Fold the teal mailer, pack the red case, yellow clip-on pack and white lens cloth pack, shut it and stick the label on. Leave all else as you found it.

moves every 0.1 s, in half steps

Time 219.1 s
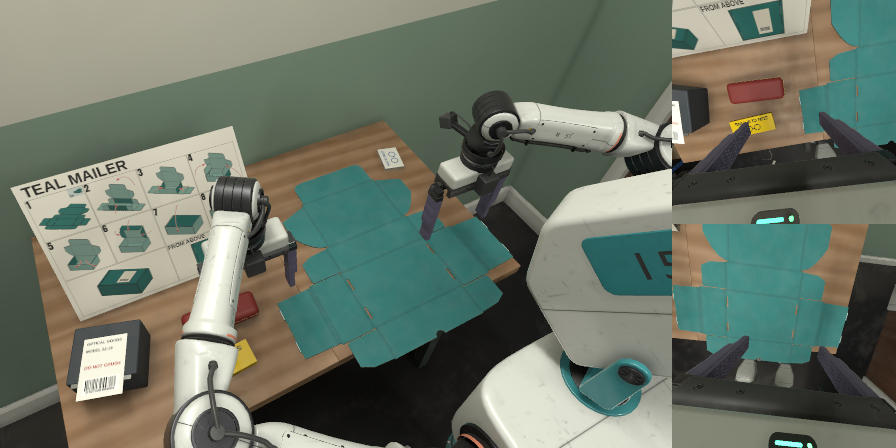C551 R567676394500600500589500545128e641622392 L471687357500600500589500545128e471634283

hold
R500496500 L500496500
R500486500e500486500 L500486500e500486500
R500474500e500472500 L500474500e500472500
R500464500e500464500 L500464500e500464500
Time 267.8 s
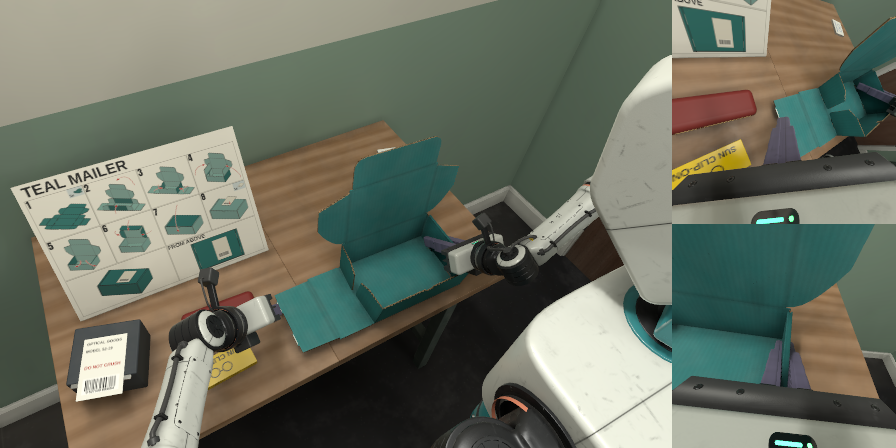C551 R566716414459562567588507548008e651640404 L479704358532576557583449522000e468626250

R504506505499502511500 L481530514501472480500
R502506506502502509500 L490546516500476484500
R502506506 L503558519501482489500e491506532
L523534523500490494500e493500528
L540496524e496496517
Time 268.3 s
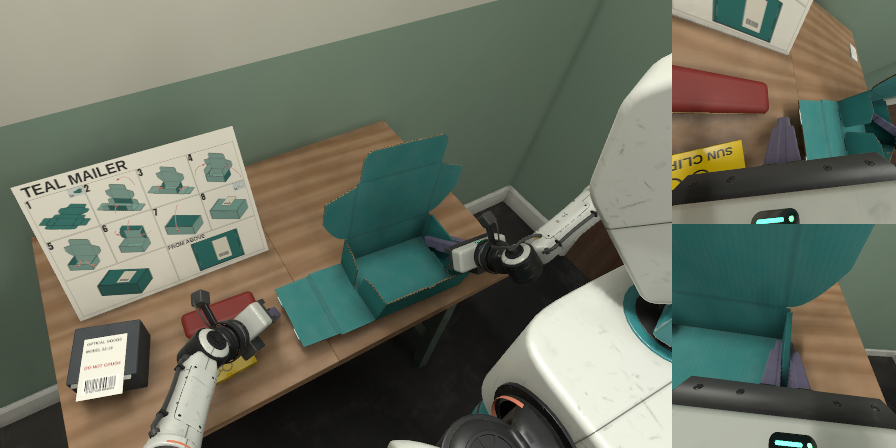C551 R566716414456562565587512547008e654641404 L479715363530571564569438537000e466628256

L537462518502500499500e497488500
L525442513503500497540
L538448519503502492540
L548462524505502490540
L534480518503500495540
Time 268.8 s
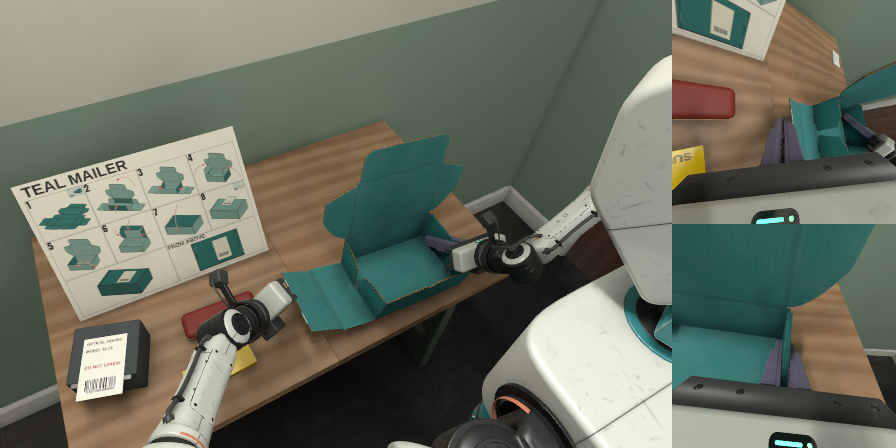C551 R566716415456561566587512547008e654641404 L488704368532568565567434536003e466625256

R500506503506500500500 L518492508502500496540
R496506501511500491500 L534496515502502493531
R492504499514498485500e452502500 L558498529505502490500
R494504500512500492500 L567502537505500493500
L567504537502500496496
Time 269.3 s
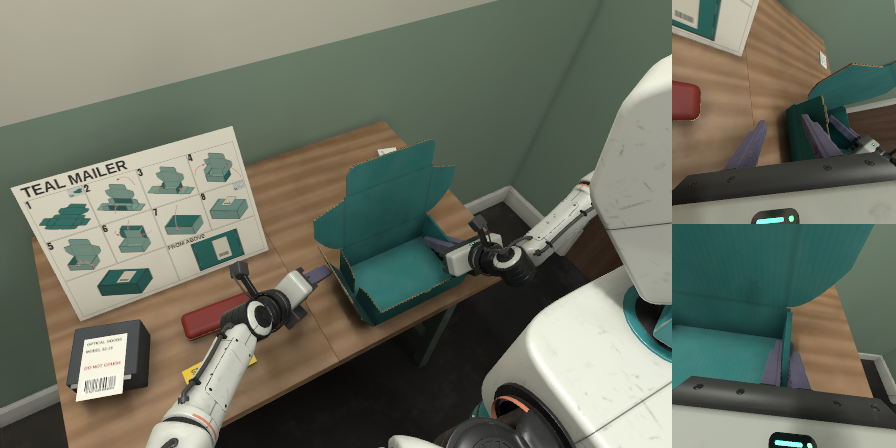C551 R566716414463562569588500548008e647639404 L500701375537564568562429533066e465625262

L559504531500500500500
R500506503504502502500 L545506524497500505500
L538504522495500507500e502460562
L537504518494502508494e504474553
L533506513492502512500e503496540
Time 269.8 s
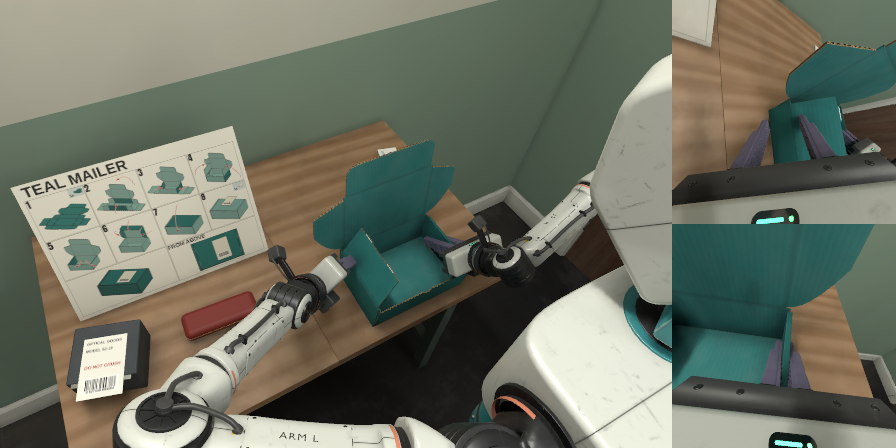C551 R566716414462562569588500548008e647639404 L513702381534567566565432534055e465617278

L528510513490500516500e501514531
R498504504 L530510513489500518500
L529512515489502521503
L526516514486500526500
L519522510482500531497
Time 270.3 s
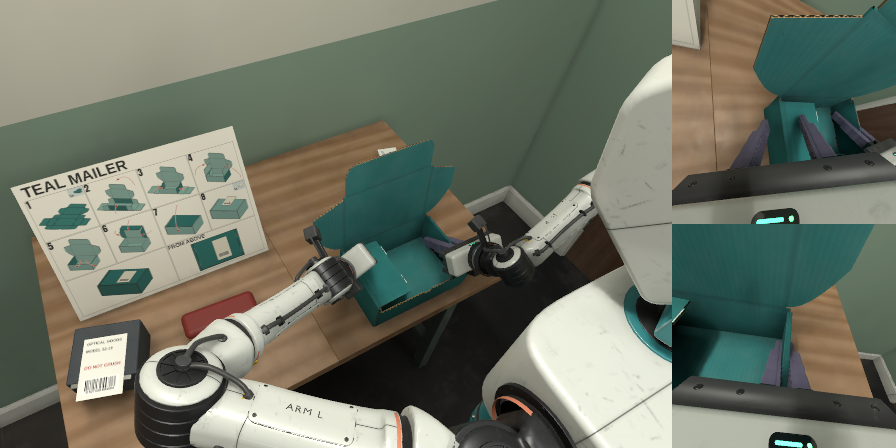C551 R566716414463563568588500548008e647639404 L520703385521578559576450540056e466619290

L508530503481500533500
L502536499481500530487
R495500504508500503500 L496540495483498526500
L491546492483498523500e527496558
L491552492482498522500
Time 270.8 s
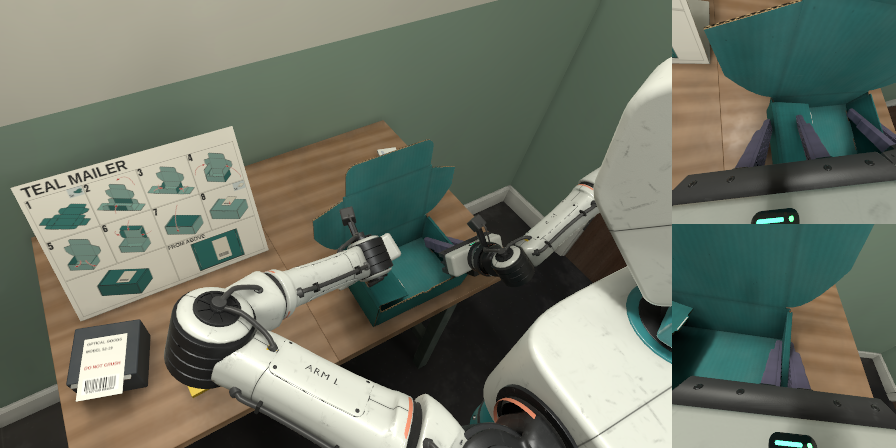C551 R566717414464563568588500547008e647639404 L521703386502585552585471544046e472614305

L486562491477498525483
L481572487472496532500
L477576486472496535460
R497506505499500498500 L497506505499500498500e497500497
hold
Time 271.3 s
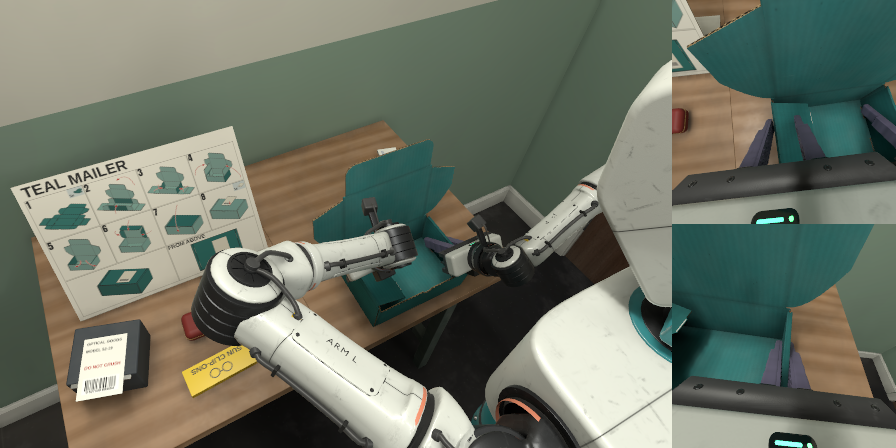C551 R566717415463563568588500548008e647639404 L521703386491588546588486545037e476610311

L501510507500500497504
hold
L504510502497500503500
hold
hold
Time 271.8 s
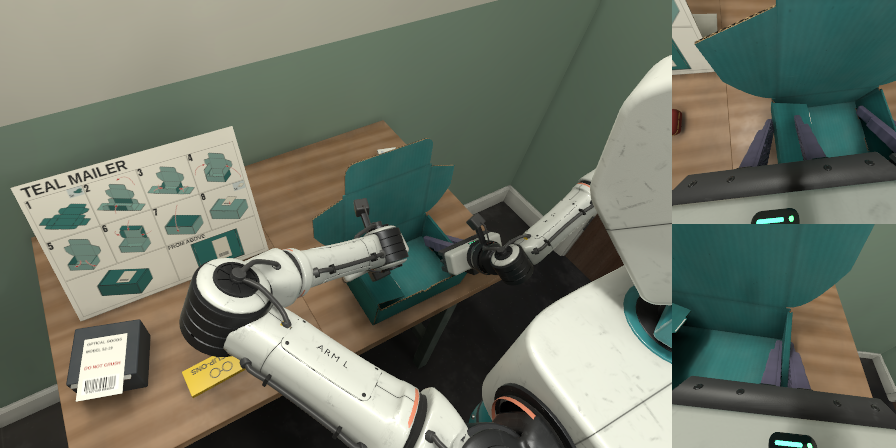C551 R566717415464563568588500547008e647639404 L521703387492588547588484544042e475611311

hold
hold
hold
R499506498500500500508 L500504500499500498523
hold
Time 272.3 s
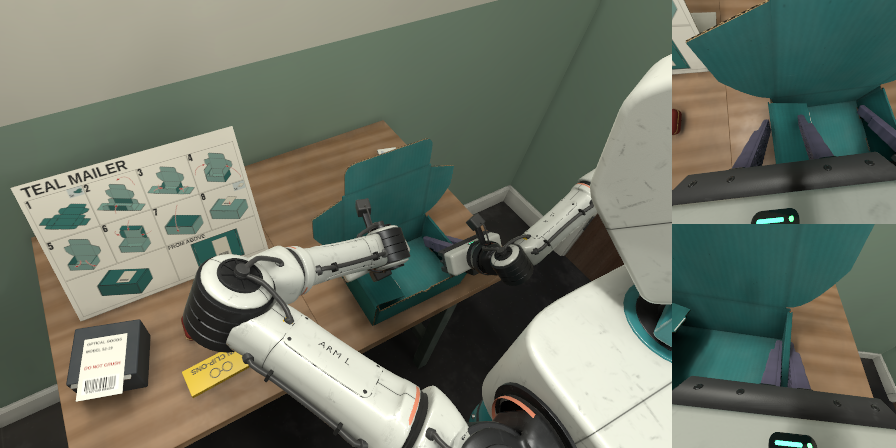C551 R566717415463563568588500547008e647639404 L521704387491588547588485544062e476611311

L499502498
R503508503 L499502498503500492500
R501510504501502502500 L497502497510500478500
L496502495513498467500
R502512506 L496502495515500466500
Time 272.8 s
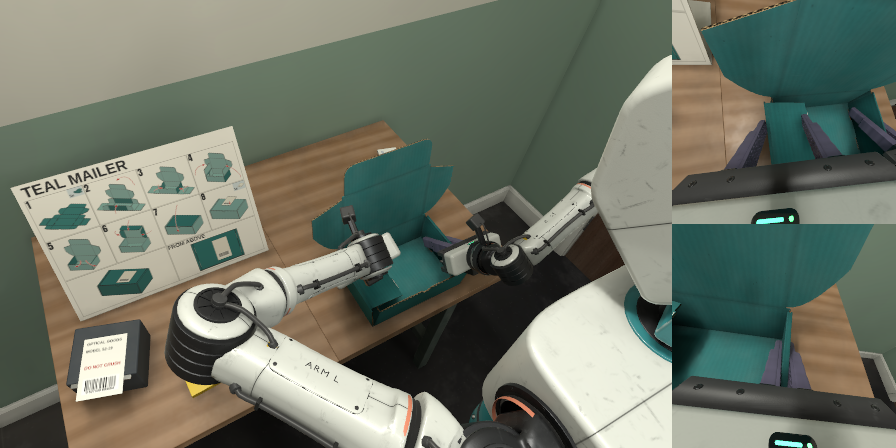C551 R566717415463564568588500547009e647639404 L521704386501586551586473544065e470615302

L497502497513500467500
R502512506503500500500 L497500497513500467500e481520439
R501516507504500502500 L497500497515500466500
R501522510505500503500 L496500495515500466500
R499530511508502503500 L496500498510500475500
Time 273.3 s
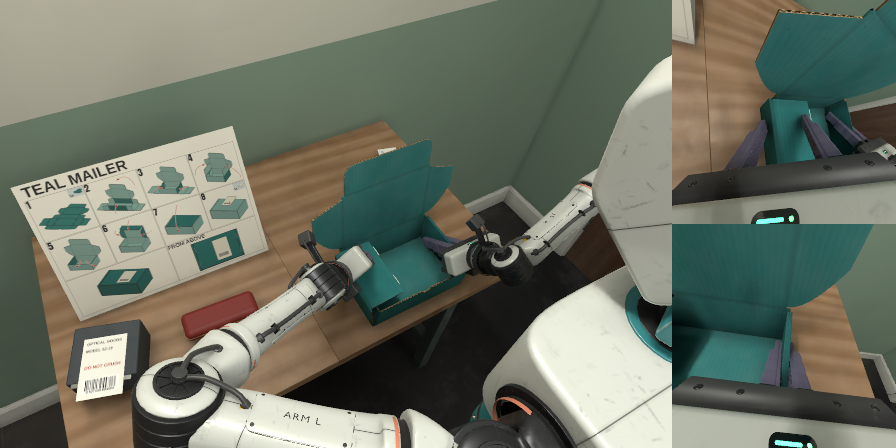C551 R565717415463563568588500548009e647640404 L520703385530571563569438537065e465621285

R501540513
R502548514
R502554514
R502556517 L498504504
R498506504499500499500
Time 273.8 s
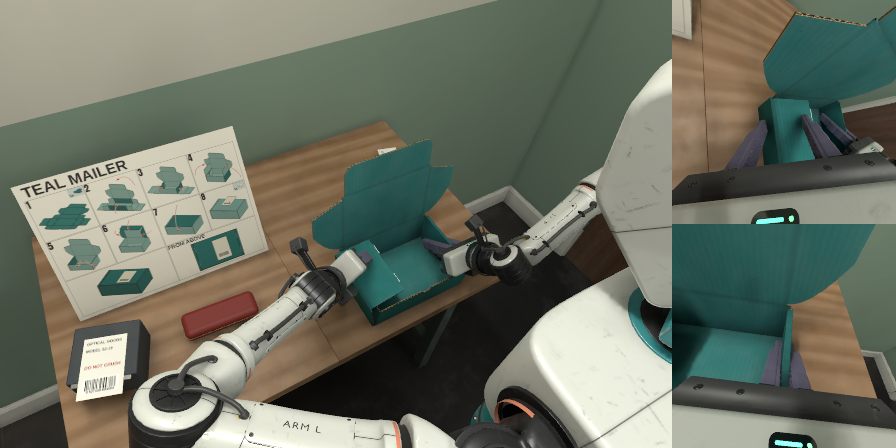C551 R566719414464565567588500548009e647640404 L520703384532569565567435535065e465621283

R497504505500500500500
hold
hold
R503506503
L500502503
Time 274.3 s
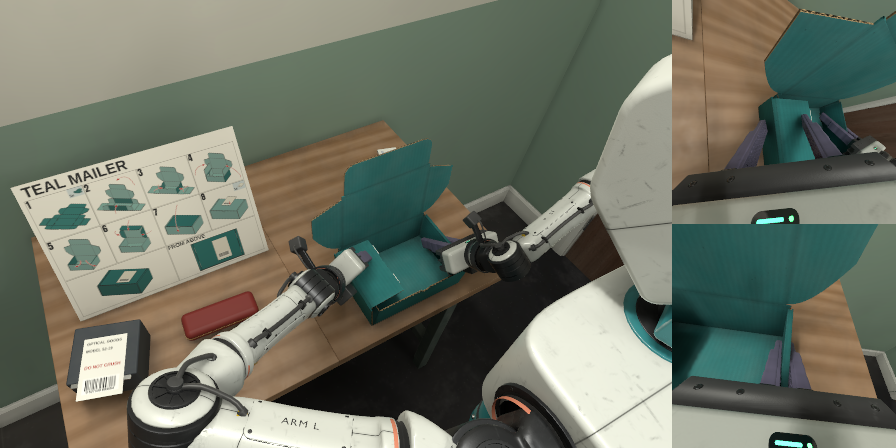C551 R565718415463566565588501548009e648640404 L519703385533569565567435536065e465621283

R503504503
R501500504508502503490
R499490511518502508500e493510498
R495486515523500511500 L500500500502500499503
R496492514518500508500 L498498501506498492500
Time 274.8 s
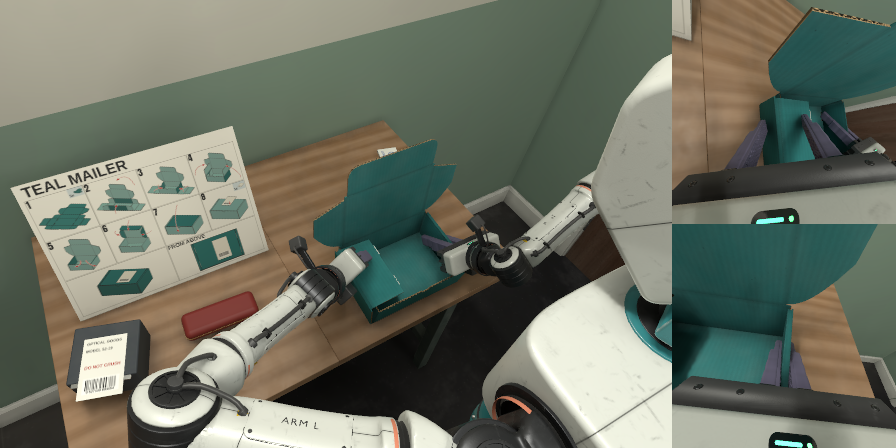C551 R564716416461559570588500548009e647641404 L519703385533569565567434535065e465621283

L496496501509496486500
R501510513510502505500 L496496501505498490500
R499518514511502506500
R500526516514502507500 L501500504
R500532518
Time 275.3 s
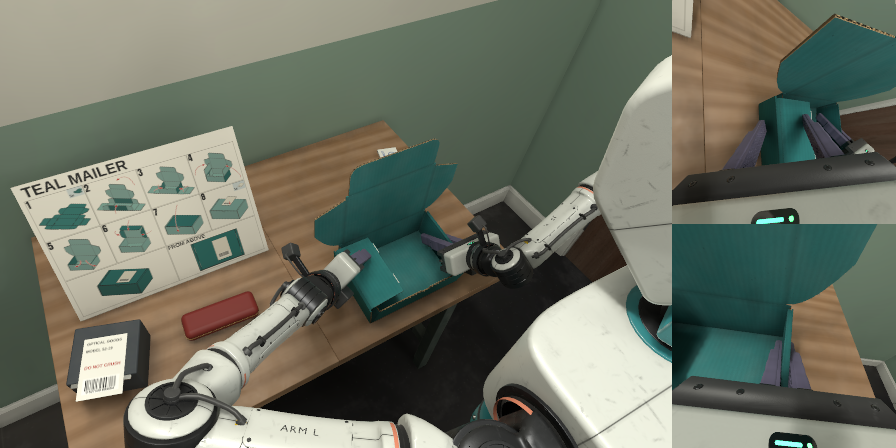C551 R564715416460559570587501549009e648641404 L519702385536564568562429534068e465622281

R502536520
R503536519 L501502504
L507500508500500500497
R506536519 L508500509
L505502509
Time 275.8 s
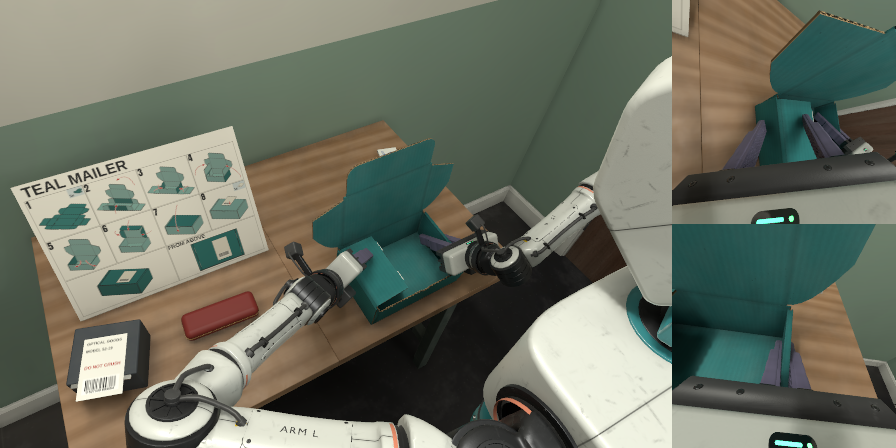C551 R563716416459560569587501550009e648641404 L520702385536564568562429534068e465623281

hold
L502500506500500497500
hold
hold
hold
L501502504502500499503
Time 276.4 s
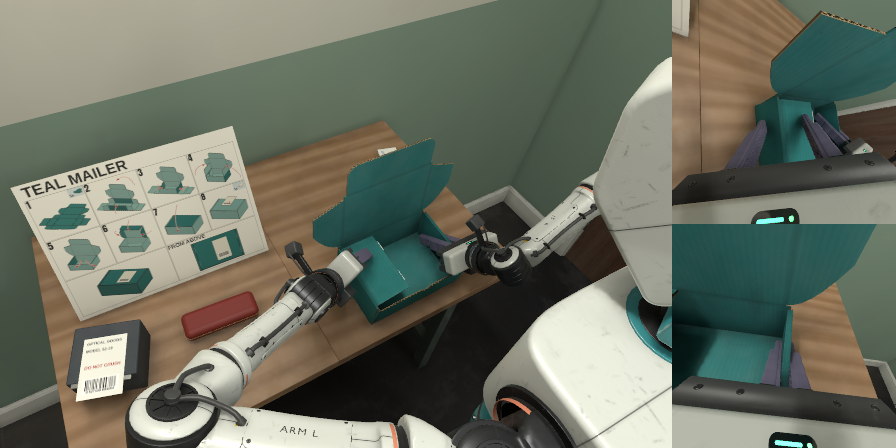C551 R563716416459560569587502550009e648641404 L520702385535564568562429534066e465623281

hold
hold
L502502506
L502502506500502497503
L502502506500502497503
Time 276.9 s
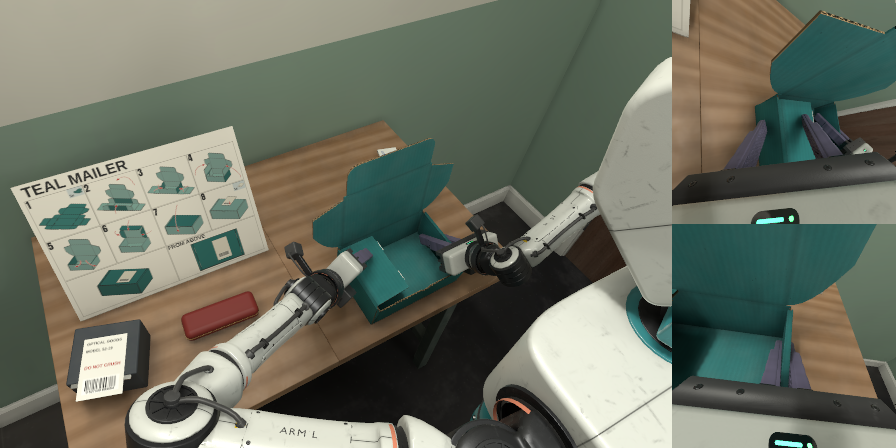C551 R563716416459560569587501550009e648641404 L520702385536564568562429534066e465623281

L502502506500500497503
hold
R507534517518506508510 L501502504500500500500
R507530517518506508506
R508522515
